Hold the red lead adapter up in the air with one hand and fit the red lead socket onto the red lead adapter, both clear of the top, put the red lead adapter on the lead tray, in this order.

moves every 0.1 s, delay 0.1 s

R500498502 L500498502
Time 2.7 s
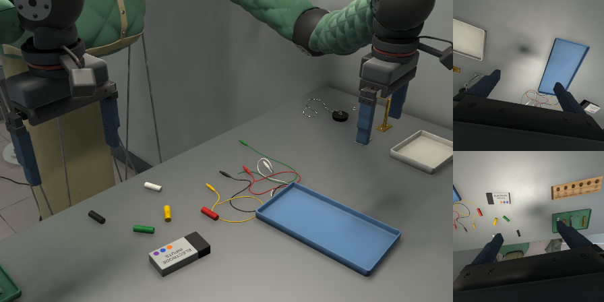C532 R449587385500600500434500425110e325557387 L565602433500600500434500425110e554595550

R500498502 L499498501
L496497499499501500500
L492495495499503499500e500493493
L486493491498504499500e502487491
L481491488498505499500e503484490
L476491486498507499500e503482489
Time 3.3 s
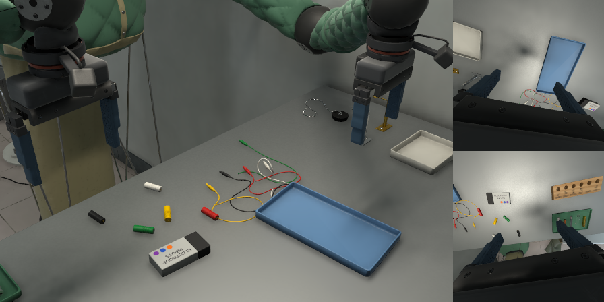C532 R449587385500600500434500425110e325557387 L561600430501600499431500427110e555592549

L471490484497509499500e504478488
L465490484497510499500e505474488
L462492485497511499500e505472487
L459495486498511499500e504470486
L457498489498511500500e504467486
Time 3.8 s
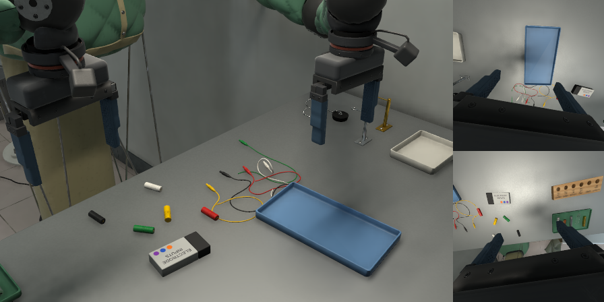C532 R449587385500600500434500425110e325557387 L544597421503600494420499440110e559580544

L455501493499512500500e504464487
L458505498500511501500e504464489
L459509503502510502500e503462489
L463513508503509502500e502460489
L468516513503508502500e501461490
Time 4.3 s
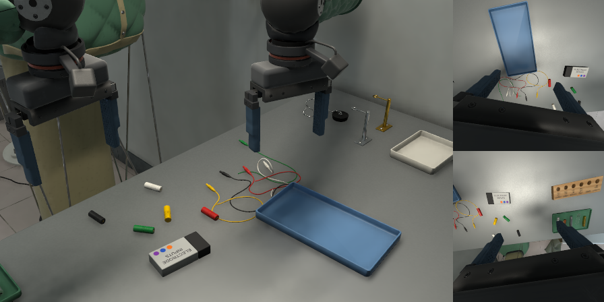C532 R449587385500600500434500425110e325557387 L521600418502600494409499458110e562559540

L473519518504507503500e501461493
L478520522505505503500e500464495
Re504501499 L485520524506503503500e498465494
Re505504499 L490521527506501503500e498465495
L495520529506500502500e497467496
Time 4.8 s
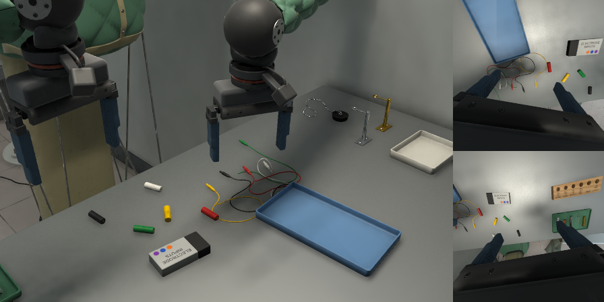C532 R449587385500600500434500425110e325556387 L508611427498600502405499468110e564537539

L500517529506499502500e497468498
L503515528506498502500e496474497
L505513526505497502500e496477498
L506511525504496501500e497479500
L507508522503496501500e497484499
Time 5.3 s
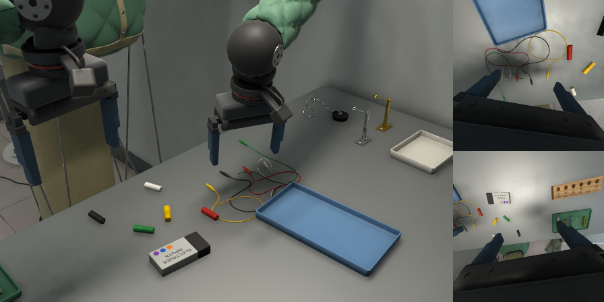C532 R449587385500600500434500425110e325557387 L508621442494599513406499465110e563518540

L507506518503497501500e497489498
L506504515503498501500e496492496
L504502511502498500500e497496496
L502500507e498500496
Le498504495
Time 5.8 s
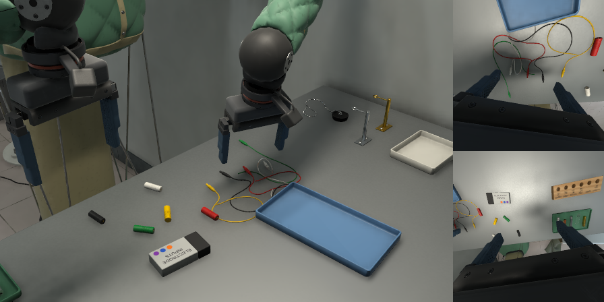C532 R449587385500600500434500425110e325557387 L511625450492598517408500460110e563509542

hold
L500499501
hold
hold
hold
L500497502
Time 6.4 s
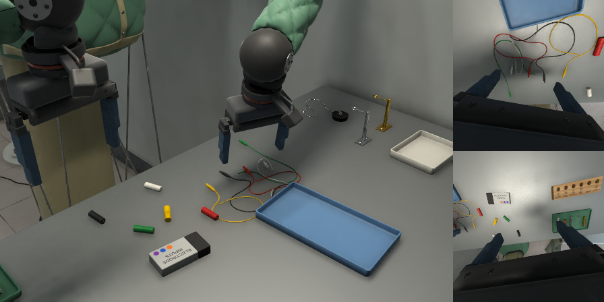C532 R449587385500600500434500425110e325557387 L511625451492598518408500460110e562508542

hold
hold
L499498502
hold
hold
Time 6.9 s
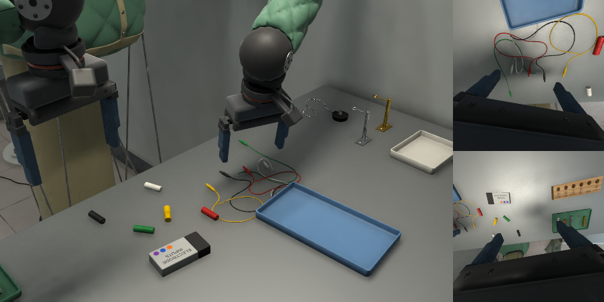C532 R449587385500600500434500425110e325557387 L511625451492598518408500460110e563508542

R508503507500500501460 L500499501500500500460
R518509513501501501460 L500499501500500500460
R529515519502501502460 L501499501500500500460
R536519524502501503460
R539522527503501503460
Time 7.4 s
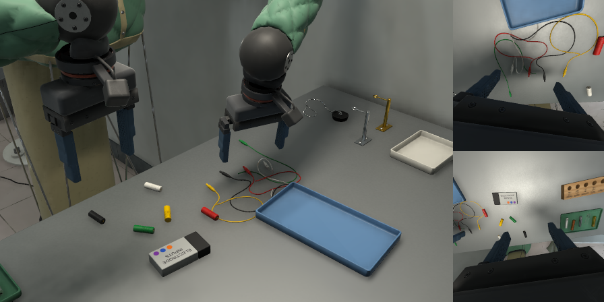C532 R458593391497600503434500425070e334561385 L511625451493598518409500460110e563508542

R538522526503502503462e548514496
R537522527503502503500e546506496 L499498502500500500460
R537522527503502503500e547509498 L499498502500500500460
R535524526503502503500 L499499502499500500464
R535526526503502504500
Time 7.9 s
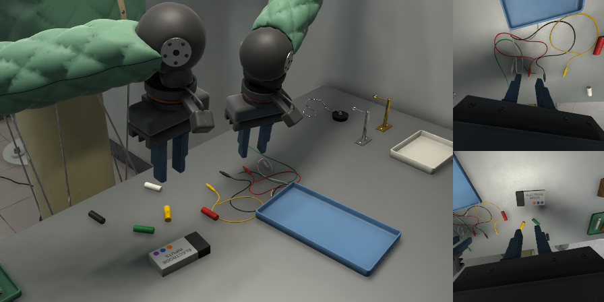C532 R479606404491599509431500428026e358568383 L511625451492598518408500460019e562508542

R532527525504502504500e543508503
R528528523504502504500e538504503
R519525517504502503500e529509505
R510520513504501503500
R504513508502501502500
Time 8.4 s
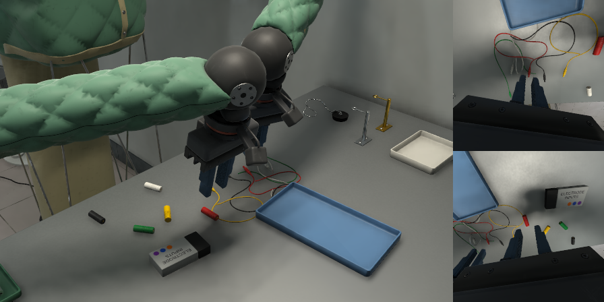C532 R493621415484597517429500430026e377573385 L511625451492598517408500460013e562508542

R501507505501501501500
R500502502
hold
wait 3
R499497501
R499497502
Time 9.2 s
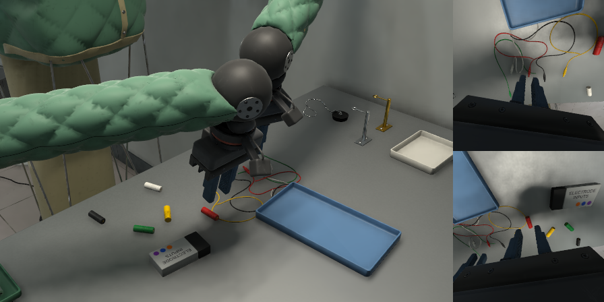C532 R494624417482597518428500431026e379576386 L511625451492598517408500460013e563508542

hold
hold
hold
R498500503500499500500 L499501502500497500500
R495503506500497500500 L498505503500494500500
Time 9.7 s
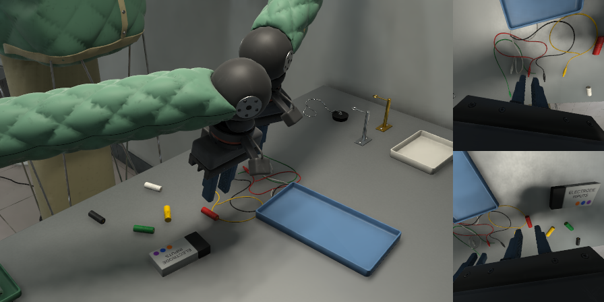C532 R494624417482597518428500431026e379576386 L511625451492598517409500459013e563508542

R494510507500496500500 L496512504500492500500
R494516507500497500500 L496517505500492500500
R495518506500498500500 L497518504500495500500e499515493
R497516504 L499516502
R499510502 L499509501
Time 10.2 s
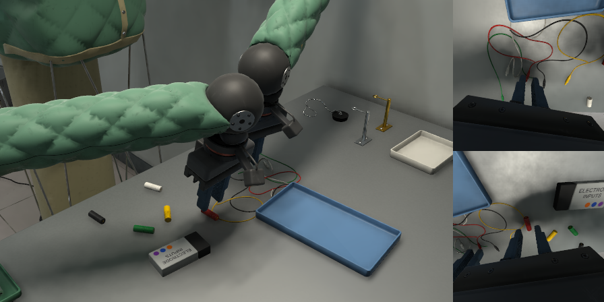C532 R491632419481597518432500427026e377578386 L510633453490598517414500449013e563512541

R500505502 L499505501
hold
hold
R500498501
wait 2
R500499501 L500500502
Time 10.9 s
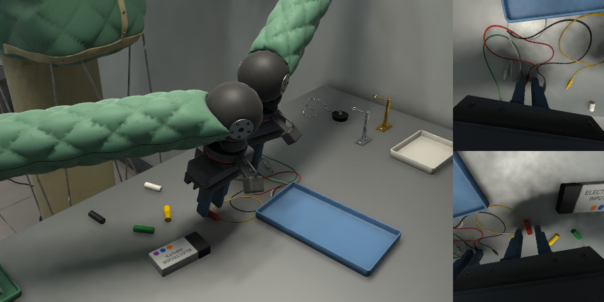C532 R491634420481597518432500427026e377580387 L509636452490598516414500449013e563514540

R500500501 L500501502
R500501501 L500501502
R500502501 L500501501
R500501501 L500502501
R500501501 L500502501
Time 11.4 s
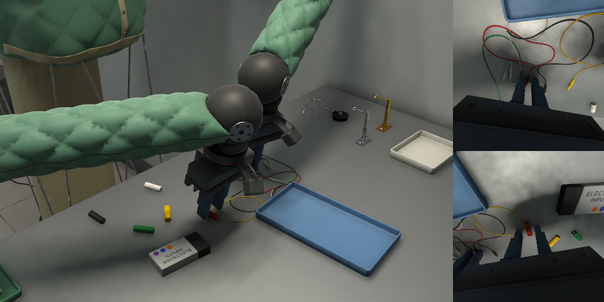C532 R491635419481597518432500427026e377580387 L510637453490598516414500449013e563514540

R500501501 L500501502
R500501502 L500501502
R500501502 L499502501
R500498501 L500498501
hold
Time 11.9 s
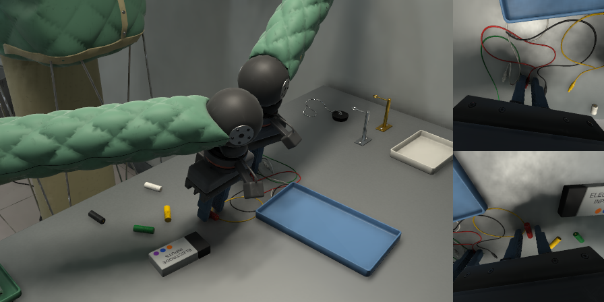C532 R491637420481597518432500427026e377581387 L509638452490598516414500449014e563515539

hold
hold
hold
L499499502
R500498501500500500474 L499499502500500500487
hold
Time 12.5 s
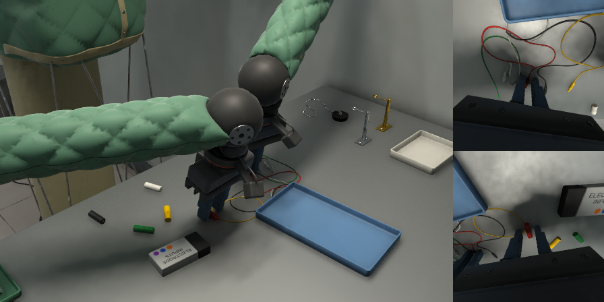C532 R491637419481597518432500427026e377581387 L510638453490598517414500449013e563515540

hold
hold
hold
hold
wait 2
R499488501500501500500 L498488497500499500500
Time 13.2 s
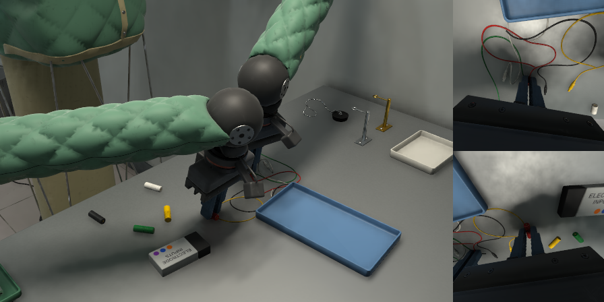C532 R491636419481597518432500427010e377581387 L509638453490598517414500449005e563515540

R498477500500503499500 L496477494500497499500
R497469498502509498500 L497470492501491497500
R495469497503515497500 L499469492502486495500e491483491
R495476496504518496500 L502474493503483495500e491484491
R496484496504518495500 L504483496503483495500e492490491
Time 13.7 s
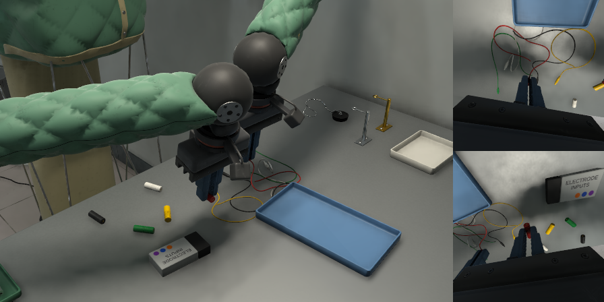C532 R490624418488597523421505439010e373577386 L509625448493598517423506436005e560508538

R497487496503518495500 L506488497503483495500e492493490
R498488497502518494500 L506488497504482495500
R497490497502518494500 L506489497504482496500
R497491497502518494500 L506491498504483496500
R498491497501517494500 L507491498505483496500
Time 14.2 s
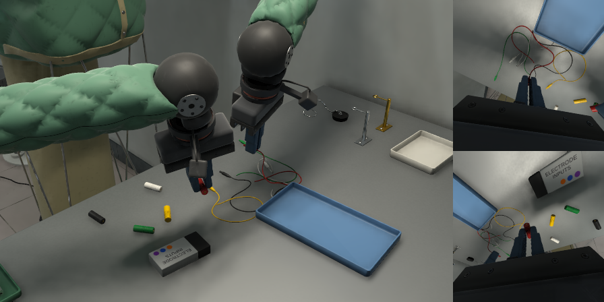C532 R488619415507595529406516470010e360576385 L512619446495597522449517416005e557500535

R498492498501518494500 L507492498505483496500e493500489
R498494499501518494500 L508493499505483497500e493501489
R499494499500517494500 L508494498505483497500
R501494499500518494500 L508495498505482497500
R502495500500518494500 L508496499506483498500
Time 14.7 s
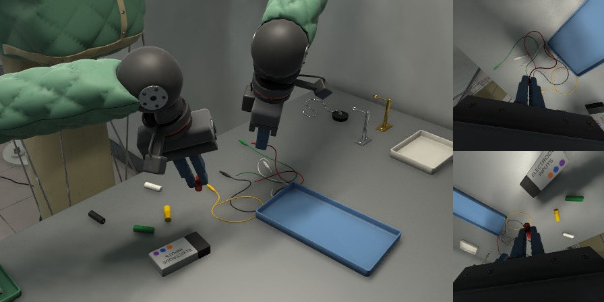C532 R488615413527593524404527502010e349576386 L516616444492595530480528406005e554497532

R502496501499518494500 L508496499506483499500
R503497501499518494500 L507496499506483499500e502518494
R504497502498518494500 L507497498506482499500e506526497
R506497503498517495500 L508498499505483499500
R507498506497518495500 L508498499506483500500
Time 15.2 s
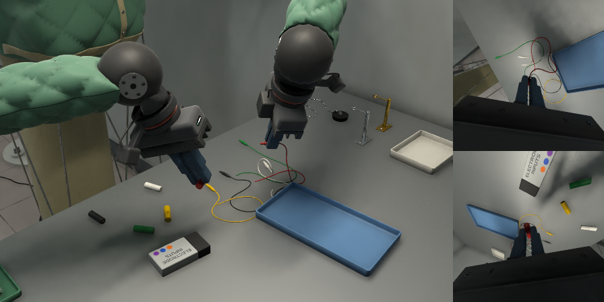C532 R489614413543590511414538533010e342576388 L520615443483592537512539409005e555502532

R508498507497518494500 L506497498506483501500e503522496
R510498507497517494500 L505498498506483501500e506529498
R513499509497517495500 L505499499506482501500e505526498
R518500514496518496500 L504499497505482501500
R523499519496517496500 L503500496505484502500
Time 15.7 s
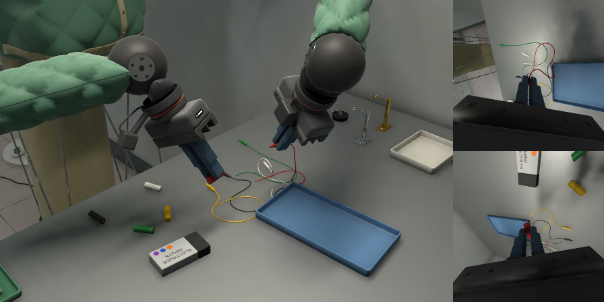C532 R495614417552585490433547557010e345582389 L523615441469587539540549423005e558510533

R530499524496514497500 L502499495504487502500
R535499527497510498500 L499499495503490501500e500520495
R531498525498505499500 L497499497501495501500e501521496
R523499521499502499500 L496500499e500519495
R514498514 L497498499e498513494
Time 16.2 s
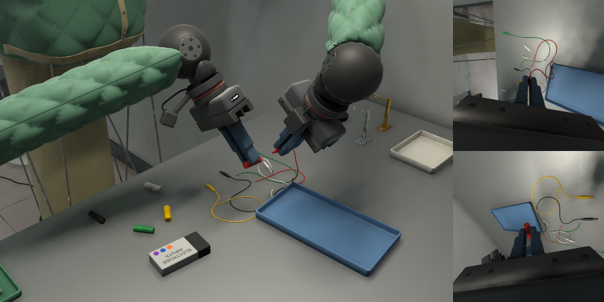C532 R511615429552582476447553566010e368593392 L523615438460584538552554434005e559516533

R507498508 Le497510493
hold
hold
R501499501
hold
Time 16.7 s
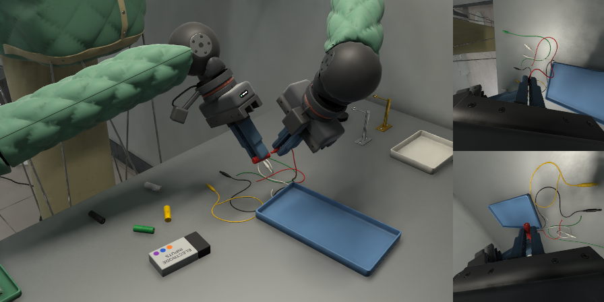C532 R514615431552582476448553566010e374595393 L523615438460584537552554434005e559518533

R500498502
hold
hold
R500498502 L500498502500499500500
hold
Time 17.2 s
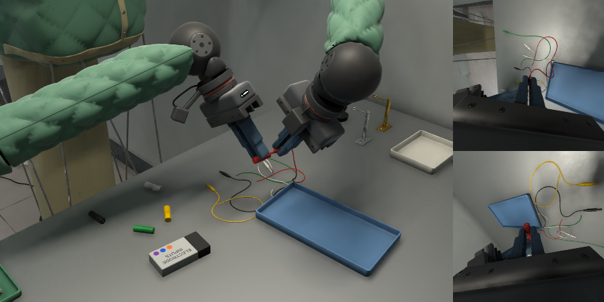C532 R514615431552582476448553566010e374595393 L523615438460584537552554434005e559518533

L500499501
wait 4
L500498502
hold
hold
hold
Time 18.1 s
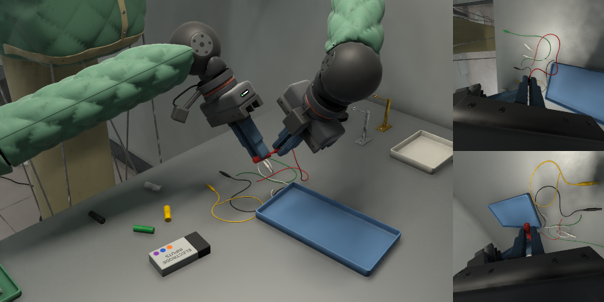C532 R514614431552582476448553566010e374595393 L523615438460584537552554434005e560518534

L499498501
L498498500
L497498500
L498499500
L498499500
hold
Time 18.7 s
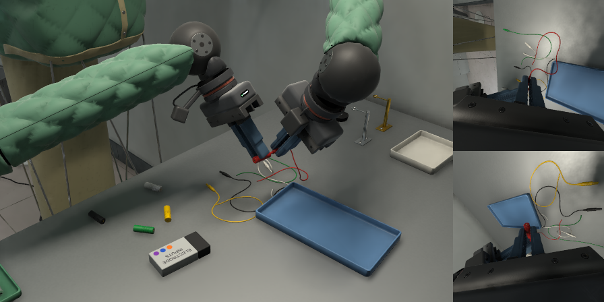C532 R514614431552582476448553566010e374595393 L522615437460584537552554434005e559518533

L498498500
L498498500
hold
hold
hold
L497498500
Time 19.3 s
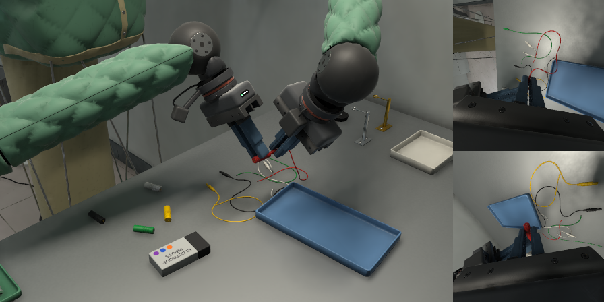C532 R514614431552582476448553566010e374595393 L521615437460584537552554434005e559518532

L495498498
L494498497
L494499497
R501499503 L494498497
L494498498
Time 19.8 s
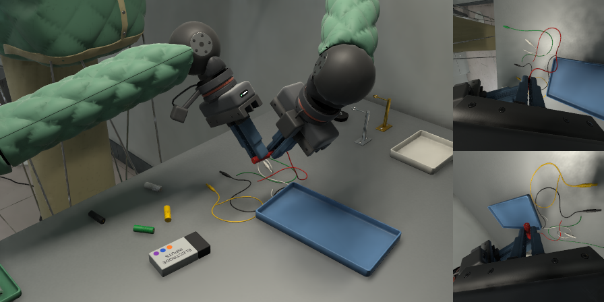C532 R514615431552582475448553567010e374595393 L520615435460584538552554434005e558518531

L495498498499500500500
L496498499
L498498501
L501498503
L502498504
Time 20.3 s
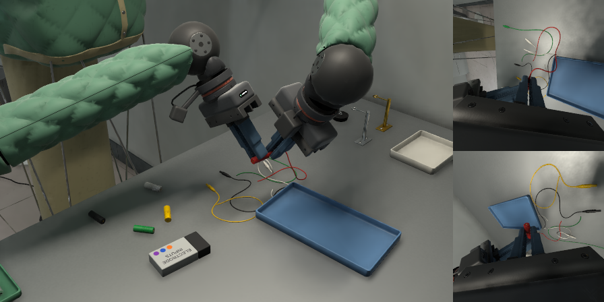C532 R514614431552582475448553567010e374595393 L520615435461584538552554434005e558518531

L502498503
L501498502
hold
hold
L501498502500500500521
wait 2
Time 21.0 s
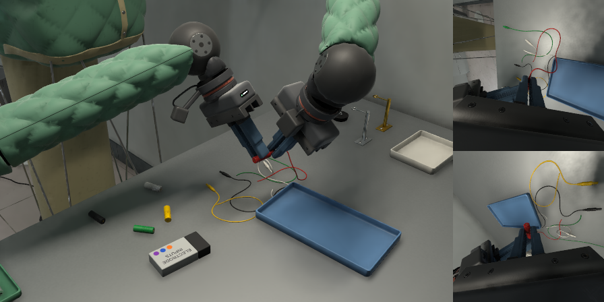C532 R514614432553582476448553566010e374595393 L520615436460584537552554434005e559518532

hold
hold
hold
L503495501
R500498501 L510488499
R500498498502499502500 L520480496
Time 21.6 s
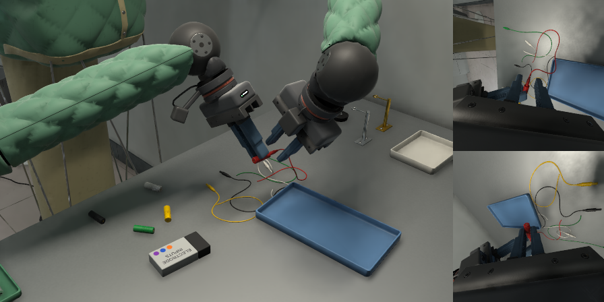C532 R514615431552582476448553566010e374595393 L522614436460584537552554434026e559518532

R500498493506497505500 L529473493e495498492
R503498489509496508500 L532473490e493499489
R507499487510495510500 L531476488e492504487
R511501487511494511500 L530480487e490507484
R514502488512494511500 L530482487e488509479
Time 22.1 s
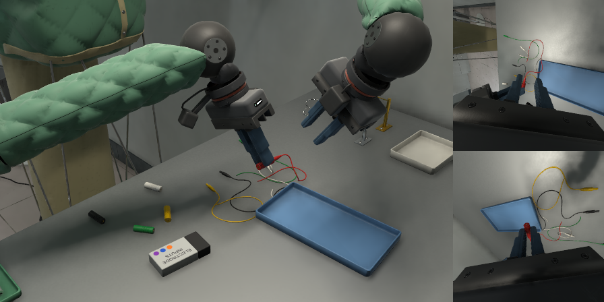C532 R516615426542590491437536569010e376591391 L537601430460584537552554434026e558515532

R516504490512494510500 L526484488
R517508492511494511500 L521487490
R518513494510494511500 L514490494
R517520496509495510500 L507495498
R513523497507496507500 L502497501
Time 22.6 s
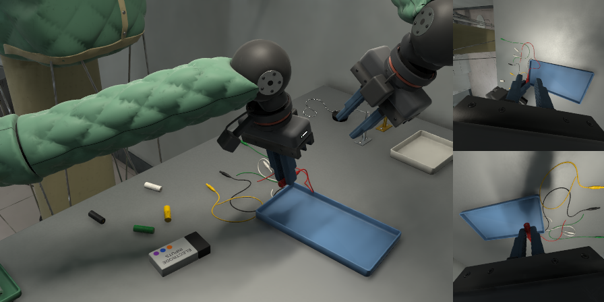C532 R526621420523596515425507566010e389590392 L549595424460584537552554434026e554515526

R508523498504498504500
R503518500
R501511501
R500505501
hold
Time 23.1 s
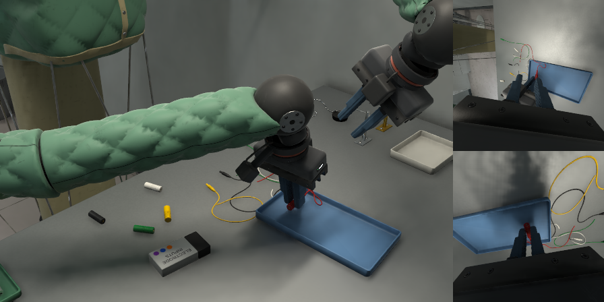C532 R529631419517596521423500564010e395593395 L549595424460584537552554434026e554515526

hold
L500499501
hold
hold
hold
R500499501
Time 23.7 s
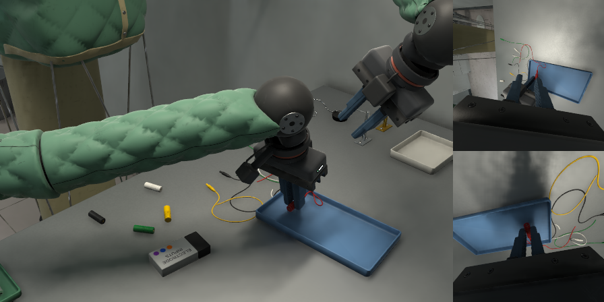C532 R529631419517596521423500564010e395593395 L549595423460584537552554434026e554515526

hold
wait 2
R500499501
R500502501
R500504502
R500504502
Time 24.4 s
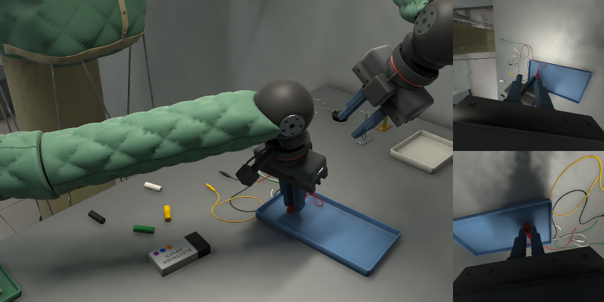C532 R529632419517596521423500564010e395594395 L549595423460584537552554434026e554515526

R500503501
R500503501
R500502501
R500501501
R500501501
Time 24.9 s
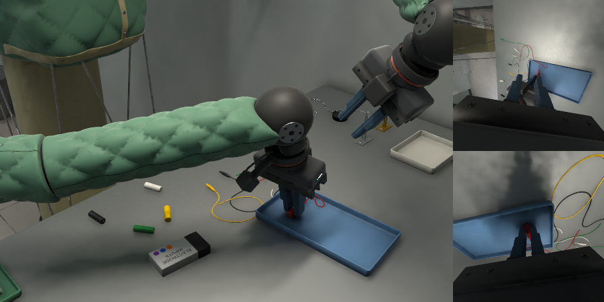C532 R529635419517596521423500564010e394595396 L549595423460584537552554434026e554515526

R500501501
R500498501
hold
hold
L499498502
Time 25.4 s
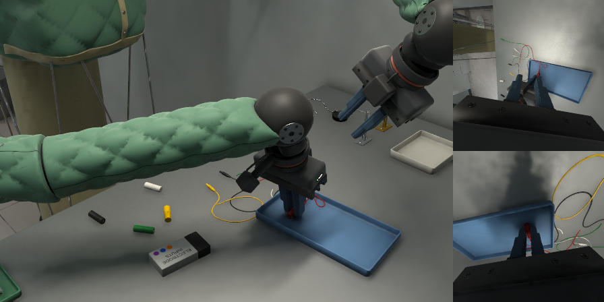C532 R529635419517596521423500564010e394595396 L549595423460584537552554434026e554515526

hold
hold
R499499502500500500518
hold
R500499501
hold
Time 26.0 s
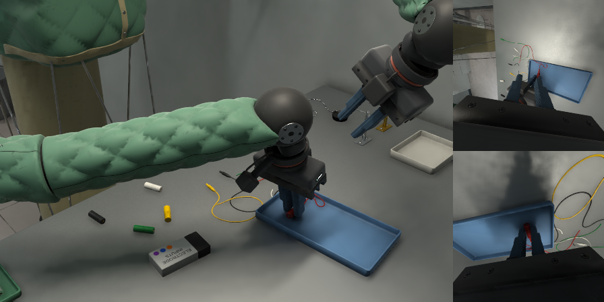C532 R529635419517596521423500564021e394595396 L549595424460584537552554434026e554515526

R500496501
R499490501
R498482500
R497471498
R497462498
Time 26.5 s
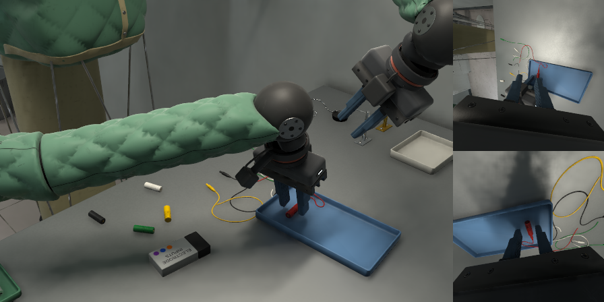C532 R529632419517596521423500564028e394593395 L549595424460584537552554434026e554515526

R497458497
R497458497
R497470499
R498481500
R499492501
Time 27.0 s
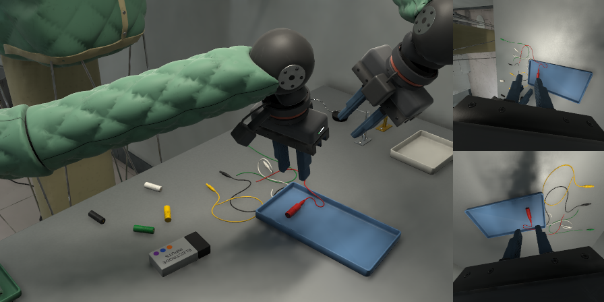C532 R527612417517596520423500564028e395585391 L549595424460584537552554434026e554515526

hold
hold
R500498501
hold
hold
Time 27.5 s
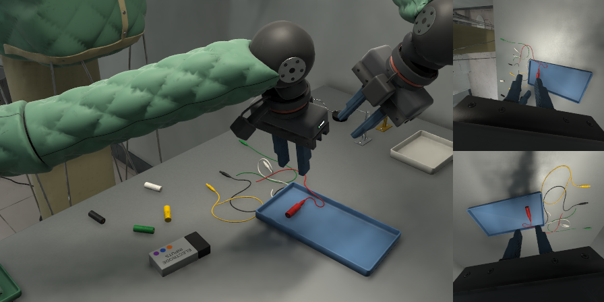C532 R527610417517596521423500564028e395584391 L549595424460584537552554434026e554515526

hold
hold
hold
hold
hold
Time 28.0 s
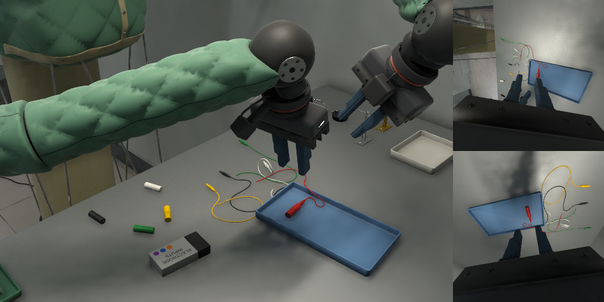C532 R527610417517596521423500564028e395584391 L549595424460584537552554434026e554515526

done
